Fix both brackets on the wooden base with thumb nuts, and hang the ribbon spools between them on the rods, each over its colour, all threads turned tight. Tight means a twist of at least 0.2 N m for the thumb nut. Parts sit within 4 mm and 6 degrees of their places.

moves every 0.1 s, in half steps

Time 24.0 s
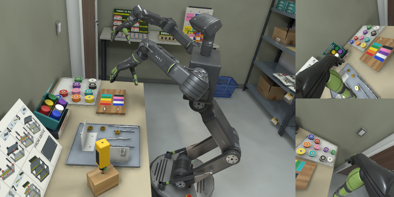C530 R468615632500600501403500524096t515488623i521606624m504606625r487607622l472604602e548592672 L485629513501600500597499476096t515512623i521394624m504394625r487393622l472396602e554595447

R503498502 L503498502
hold
Ri501500500r500489501l500498501
Ri502500500m501500500r500458494l502476507
Rm502500500r502436467l506446496
Rm502500500r503447447l507438468
Ri501500500r502475452l504460454
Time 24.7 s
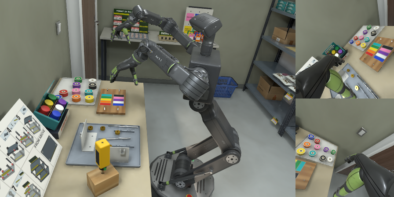C530 R468615632500600501403500524096t515488623i523606624m506606625r489544593l477552599e548592672 L485630513501600500597499476096t515512623i521394624m504394625r487393622l472396602e554595447

hold
Rl501500485
Rr500500498l501500497
Rr500500499l501500498 B500503504
B501512513
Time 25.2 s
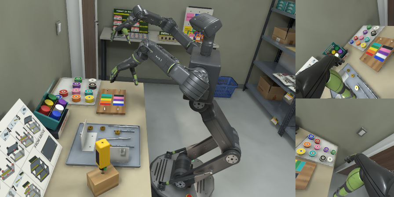C530 R467615632500600501403500523096t515488623i524605624m506606625r490540567l479539563e547592671 L485629512501600500597499476096t515512623i521394624m504394625r487393622l472396602e554595446

Rl500500498 B502523525
Rl500500498 L499500490 B503534536
B504544546
B504551554
B504554559
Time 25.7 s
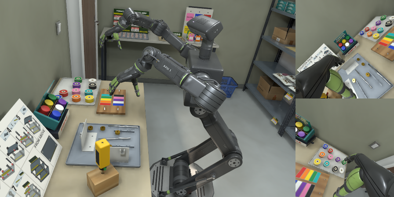C530 R454615593500600501400500509096t515488623i524605624m506606625r490540566l478539560e527591644 L488630477501600500600499491096t515512623i521394624m504394625r487393622l472396602e567596422

B503555560
B503554559
B503551555
B503545548
B503536539
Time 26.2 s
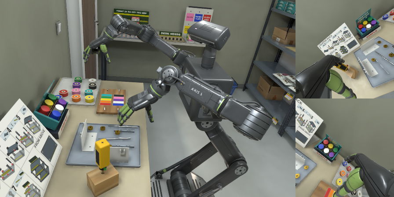C530 R445615534500600501401500488096t515488623i524605624m506606625r490540566l478539560e506592600 L503630428501600500599499512096t515512623i521394624m504394625r487393622l472396602e591595392

B502525528
B502514516
hold
hold
hold
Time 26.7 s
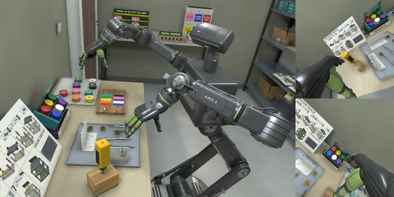C530 R445615520500600501402500483096t515488623i524605624m506606625r490540566l478539560e502592589 L509629418501600500599499517096t515512623i521394624m504394625r487393622l472396602e598594385

hold
hold
hold
hold
hold
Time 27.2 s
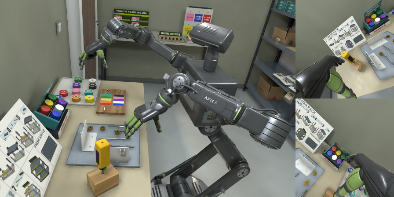C530 R445615519500600501402500483096t515488623i524605624m506606625r490540566l478539560e502592588 L509630417501600500598499517096t515512623i521394624m504394625r487393622l472396602e599595385

hold
R503498502
R506498494498500499500
R508500484492498497500
R512502474487498494500e499500497
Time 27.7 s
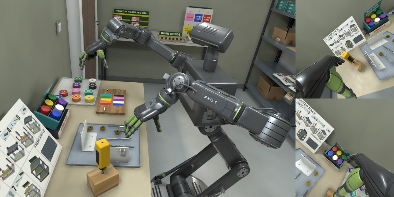C530 R446615517501600499402500482096t515488623i524605624m506606625r490540566l478539560e502592588 L509629417501600500599499517096t515512623i521394624m504394625r487393622l472396602e599595385

R518502464481498492500e500496496
R528500454476498489500e500496496
R534500444470498483500e500498493
R541496433465498480500e498498492
R546492425459500476500e498498489 L502498501
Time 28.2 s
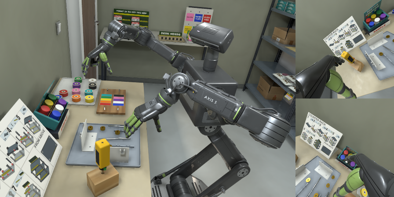C530 R453616502513596475403508479096t515488623i524605624m506606625r490540566l478539560e501591586 L509629417501600500599499517096t515512623i521394624m504394625r487393622l472396602e599595385

R555486419456502469500e498498489
R562480416453504462500e497498486
R566470412449506457500e497496486
R570460414449508450500e498496484
R570450417447510442500e498496484
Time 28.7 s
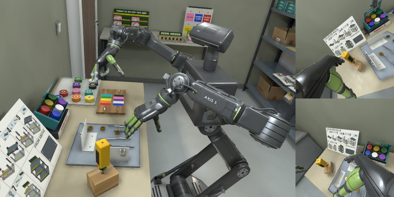C530 R471608476541565437409533474096t515488623i524605624m506606625r490540566l478539560e501590582 L509629417501600500599499517096t515512623i521394624m504394625r487393622l472396602e599595385

R565440421445514434500e498498484
R558432428446518425500e498498484
R547428435451520418500e499496483
R534424444452522412500e499496480
R517426452454524406500e499498480
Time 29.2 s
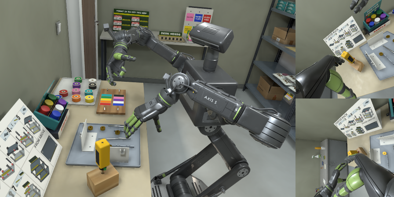C530 R485588455549492413443573462096t515488623i524605624m506606625r490540566l478539560e501588578 L509629417501600500599499517096t515512623i521394624m504394625r487393622l472396602e599595385

R499432461458526399500e499498480
R480442468461528394500e499496480
R466460476465530392500
R450478485468534391500
R438490493466536390500
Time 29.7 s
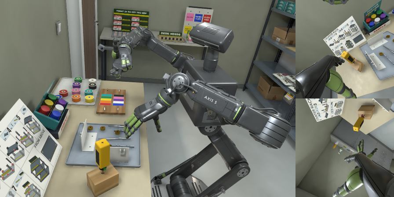C530 R476573447486441421510579440096t515488623i524605624m506606625r490540566l478539560e501587572 L509630417501600500599499517096t515512623i521394624m504394625r487393622l472396602e599595385

R423486505461538391500
R410482518457540394500e495510475
R406490527458542396500e491516473
R416512531459542397500
R431534534464540398500
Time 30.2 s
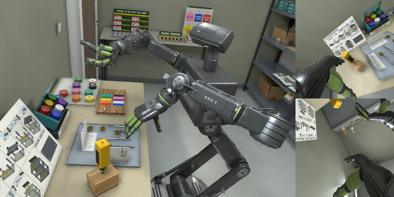C530 R449573452412473461535521409096t515488623i524605624m506606625r490540566l478539560e499590566 L509629417501600500599499517096t515512623i521394624m504394625r487393622l472396602e599595385

R452552531467536400500
R473566528472534403500e492520476
R495574523477532407500
R511576519482528410500
R528572516488524416500
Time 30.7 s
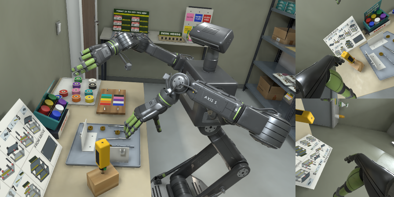C530 R443594459415551487501478402096t515488623i524605624m506606625r490540566l478539560e498594560 L509630417501600500599499517096t515512623i521394624m504394625r487393622l472396602e599595385

R542564513492522421500
R549554513496520426500
R552546512499516432500
R551536514500512441500
R547526516503510447500
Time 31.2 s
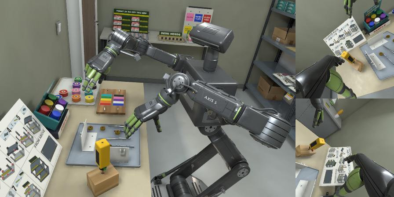C530 R457611462464593495471484406096t515488623i524605624m506606625r490540566l478539560e497597556 L509630417501600500599499517096t515512623i521394624m504394625r487393622l472396602e599595385

R545518515503510454500
R539512513503508462500
R533506512503504469500
R527504510502502478500
R518500509503502485500
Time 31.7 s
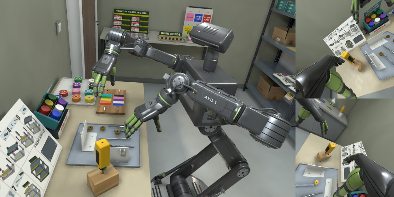C530 R467615465496600499462498407096t515488623i524605624m506606625r490540566l478539560e497599554 L509630417501600500599499517096t515512623i521394624m504394625r487393622l472396602e599595385

R510498507
R505498503501500498500
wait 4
R502496504
R504496505
hold
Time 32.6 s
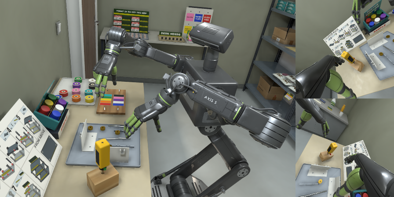C530 R469615466500600500462500408096t515488623i524605624m506606625r490540566l478539560e497598554 L509630417501600500599499517096t515512623i521394624m504394625r487393622l472396602e599595385

hold
R505504496500496500500t500502501i500497501m500498500
R510516485500490500500t500512501i500485501m500488500e502502489
R515548474500484500500t500511501e495524485
R519578467500482500500t500514501i500489500m500488500e489548484
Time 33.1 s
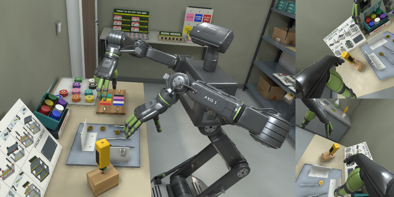C530 R470620463500600501468500405083t515497624i524593626m506597625r490540566l478539560e496600552 L509629417501600500599499517096t515512623i521394624m504394625r487393622l472396602e599595385

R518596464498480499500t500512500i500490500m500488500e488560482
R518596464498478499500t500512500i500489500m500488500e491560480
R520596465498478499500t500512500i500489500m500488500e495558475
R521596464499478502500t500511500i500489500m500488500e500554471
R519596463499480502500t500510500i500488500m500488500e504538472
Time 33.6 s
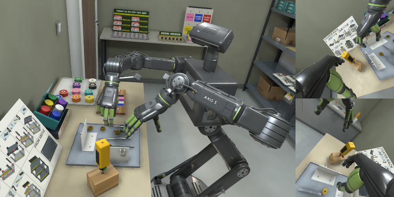C530 R475647452500600500488500401050t515514625i524578626m506580625r490540566l478539560e494616547 L509630417501600500599499517096t515512623i521394624m504394625r487393622l472396602e599595385

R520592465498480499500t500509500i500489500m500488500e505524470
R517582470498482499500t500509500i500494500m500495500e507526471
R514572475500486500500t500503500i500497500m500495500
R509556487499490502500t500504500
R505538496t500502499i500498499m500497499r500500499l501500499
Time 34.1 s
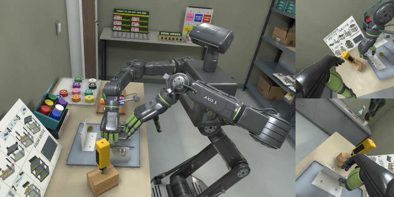C530 R479669444500600500503500400029t515524625i524567626m506568626r490540566l478539560e496624540 L509630417501600500599499517096t515512623i521394624m504394625r487393622l472396602e599595385

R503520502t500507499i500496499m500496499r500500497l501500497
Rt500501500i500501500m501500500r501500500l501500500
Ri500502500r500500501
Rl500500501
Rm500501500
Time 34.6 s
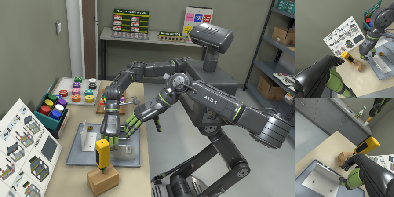C530 R479671444500600500503500400026t515526624i524567625m507567625r490540566l479539560e496626540 L509629417501600500599499517096t515512623i521394624m504394625r487393622l472396602e599595385

hold
hold
R508484505
R515472510500498500500
R522482517
R529500521501496498500
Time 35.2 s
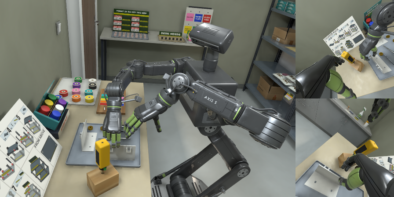C530 R482668445500600500504500400026t515526624i524568625m507567625r490540566l479539560e495624543 L509630417501600500599499517096t515512623i521394624m504394625r487393622l472396602e599595385

R522514517
R509516508
R503510502
hold
hold
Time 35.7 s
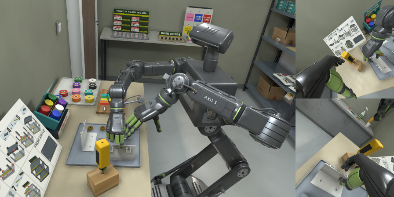C530 R484671447501600500506500400026t515526624i524568625m507567625r490540566l479539560e495626545 L509630417501600500599499517096t515512623i521394624m504394625r487393622l472396602e599595385

R502498504
hold
hold
hold
R502516501499500502500t500505500i500496500m500495500
R503532502e501514498
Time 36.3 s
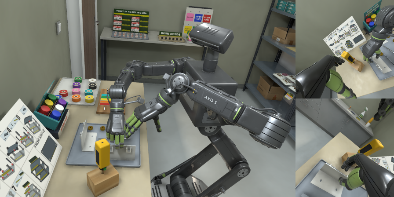C530 R484673447500600500506500400025t515527624i524567625m507567625r490540566l479539560e495627545 L509629417501600500599499517096t515512623i521394624m504394625r487393622l472396602e599595385

R502536504t500505500m500495500e501514498
R501528503t500501500i500501500m500499500
R502516504t500505498i500498499m500498499r500500499l500500499
Rt500501500i500498500m500499500r500501500l501500500
Rt500504499i500498500m500498499r500500499
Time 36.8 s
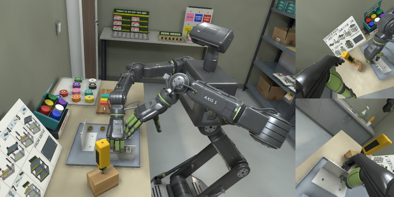C530 R485679447500600500506500400014t515534624i524563625m507562625r490540566l479539559e495630545 L509630417501600500599499517096t515512623i521394624m504394625r487393622l472396602e599595385

R502498501t501507498i499497500m499496499r500501498l500500498
Rt500502501i500497501m500496501r500500501l500500501
Rt500501501m500497501r500500501l500500501
Rt499499502i501496501m500497501
Rt499503500i500494500m500495500
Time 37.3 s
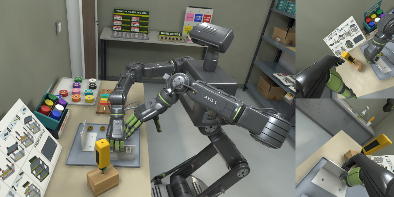C530 R485679447500600500506500400007t515536624i524560626m506557625r490540566l479539560e495630545 L509630417501600500599499517096t515512623i521394624m504394625r487393622l472396602e599595385

Rt500505500i500493500m500495500
Rt500505500i500493499m500495500
Rt500501499i500497499m500499499
Rt501507497i499497498m500497498r500500499l500500499
Rt502514494i498495497m499494496r500500497l500500497
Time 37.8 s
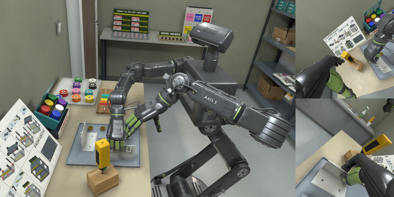C530 R485679447500600500506500400000t515538624i524553625m507553625r490540566l479539560e495630545 L509629417501600500599499517096t515512623i521394624m504394625r487393622l472396602e599595385

Rt502518493i498493497m499492496l501500497
R502494504r500500497
R501476510r500500497l501501497
R497458519i498492497
R491460551r500500497
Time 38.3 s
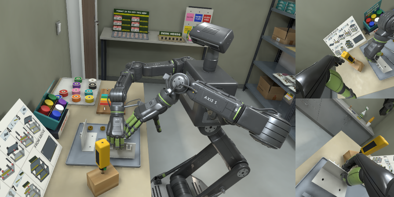C530 R484675449500600500506500400000t515540624i524553625m506553625r490540561l479540555e494628547 L509630417501600500599499517096t515512623i521394624m504394625r487393622l472396602e599595385

R485474586r500500497l500500498
R482486605e487490597
R483490608r500501497l500500498
R483492608
R484490606503498499500
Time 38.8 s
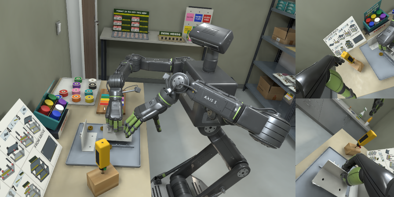C530 R479672475499600500505500400000t515540624i523553625m506553625r490541558l479540553e492627572 L509629417501600500599499517096t515512623i521394624m504394625r487393622l472396602e599595385

R483492608r500501499l500501499
R481492607e519498589
R481494607e524498585
R481492607r499501499l500501499e529500583
R483492608e533502578
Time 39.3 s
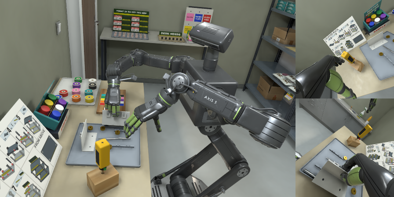C530 R474670504499600501506501400000t515540624i523553625m506553625r490542557l478541552e498627596 L509629417501600500599499517096t515512623i521394624m504394625r487393622l472396602e599595385

R483492608503498499500e536502573
R481492607e538498567
R481492607
R481492607
R481492607
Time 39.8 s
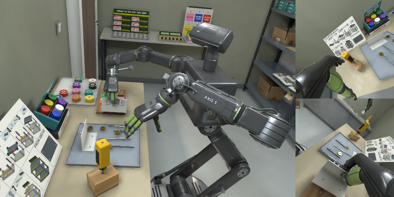C530 R469669533499600502507502400000t515540624i523553625m506553625r490542556l478542551e508628615 L509629417501600500599499517096t515512623i521394624m504394625r487393622l472396602e599595385

R481492607
R481492607503500499500e539492542
R482492605
R482492605
R482494605502498501500
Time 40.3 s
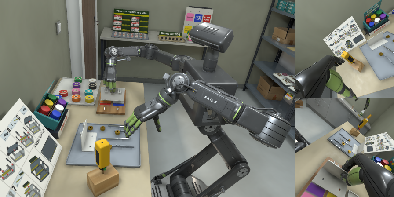C530 R463668562500600503507503400000t515540624i523553625m506553625r490542556l478542551e519627626 L509629417501600500599499517096t515512623i521394624m504394625r487393622l472396602e599595385

R482492605
R482490605
R481492602503500499500e512490510
R484494592
R487496575t501516494i499493498r500501499
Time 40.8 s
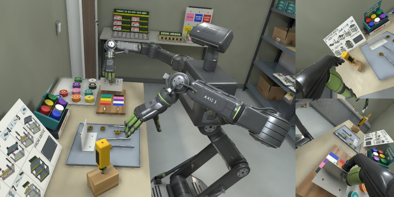C530 R458667590500600504507504400000t515540624i523553625m506553625r490542556l478542551e523626630 L508629417501600500599499517096t515512623i521394624m504394625r487393622l472396602e599595385

R494508546
R498520522
R500516507
R502502501502500501500
hold
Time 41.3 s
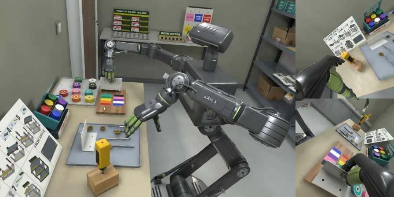C530 R457670596500600504508504400000t515540624i524553626m506553625r490543556l478542551e524627630 L508629417501600500599499517096t515512623i521394624m504394625r487393622l472396602e599595385

hold
hold
hold
hold
hold
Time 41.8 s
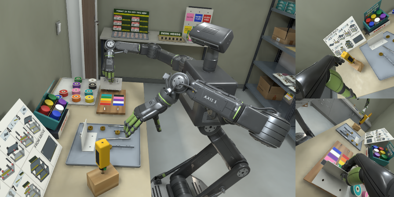C530 R457670596499600504508504400000t515540624i524553626m506553625r490543556l478542551e524627630 L508629417501600500599499517096t515512623i521394624m504394625r487393622l472396602e599595385

hold
R502496497
R503496495
hold
hold
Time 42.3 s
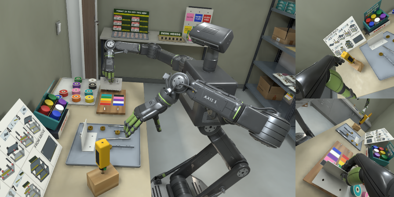C530 R457670596499600504508505400000t515540624i524553626m506553625r490543556l478542551e524627630 L508629417501600500599499517096t515512623i521394624m504394625r487393622l472396602e599595385

hold
R514500500498500496500
R525502497495502492500
R521502497
R510498499
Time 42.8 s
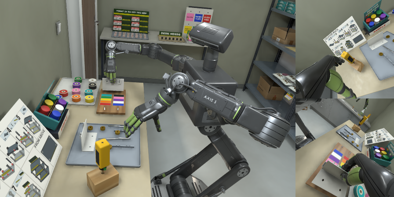C530 R460671596503600502507502400000t515540624i524553626m506553625r490543556l478542551e526627631 L509629417501600500599499517096t515512623i521394624m504394625r487393622l472396602e599595385

hold
hold
hold
hold
hold
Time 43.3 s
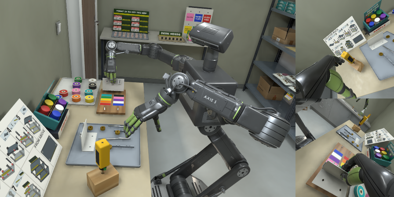C530 R460671596503600502507502400000t515540624i524553626m506553625r490543556l478542551e526627631 L508629417501600500599499517096t515512623i521394624m504394625r487393622l472396602e599595385

R500498500
R500502500
R500506500501500498500
R502506501
R503508499
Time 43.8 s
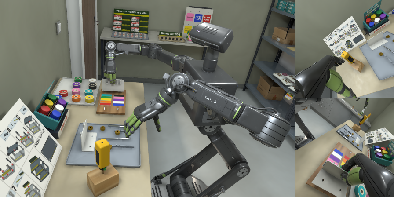C530 R460672596504600503507502400000t515540624i524553626m506553625r490543556l478542551e525628631 L508629417501600500599499517096t515512623i521394624m504394625r487393622l472396602e599595385

R502508501
R502508501i498493497m500493497
R502508501
R504508500
R503506499
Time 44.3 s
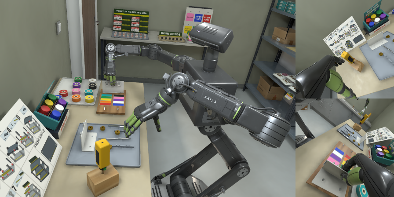C530 R460676596504600503507502400000t515540624i524553625m507553625r490543556l478542551e525629631 L508629417501600500599499517096t515512623i521394624m504394625r487393622l472396602e599595385

R502506501
R502504501
R503496499
hold
hold
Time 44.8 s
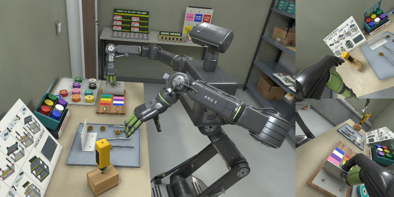C530 R460676596504600503507503400000t515540624i524553625m507553625r490543556l478542551e525629631 L509629417501600500599499517096t515512623i521394624m504394625r487393622l472396602e599595385

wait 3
R502498501t501513495i498494497m499494497
Rt500505498i499498499m500498499
Rt500499500i500501500m500501500
Rt500497500i500503500m500503500
Rt500495500i500505500m500505500
Rt500486500i500511500m500514500r500499502l500499501
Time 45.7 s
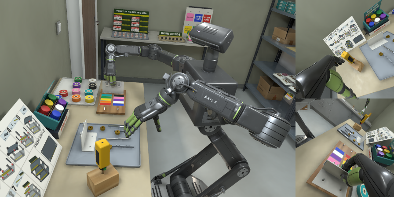C530 R460676596504600503507503400004t515537624i524556625m507556625r490543556l478542551e525629631 L509629417501600500599499517096t515512623i521394624m504394625r487393622l472396602e599595385

Rt500489500i500512500r500498506l501498505
Ri500509500m499508500r500498504l500498504
Rt500498500i500504500r500499507l501499506
hold
Rr500499505l501499504
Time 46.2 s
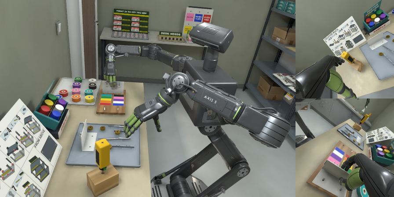C530 R460676596504600503507503400027t515526624i524567625m506568625r490541563l478540557e525629631 L509629417501600500599499517096t515512623i521394624m504394625r487393622l472396602e599595385

Rr500500502l500500502
R503496499r500500502
R503480499500506500500r500500501
R501456498502512501500
R498434489501520503500
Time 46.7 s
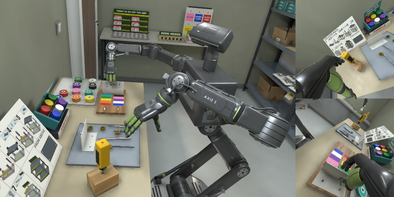C530 R460672596504600503502503400027t515526624i524567625m506568625r490540566l478539559e526628632 L508629417501600500599499517096t515512623i521394624m504394625r487393622l472396602e599595385

R496422473499528502500
R488432449500534500500
R478452427502534501500
R473474409501532503500
R472490403499530502500e470494480
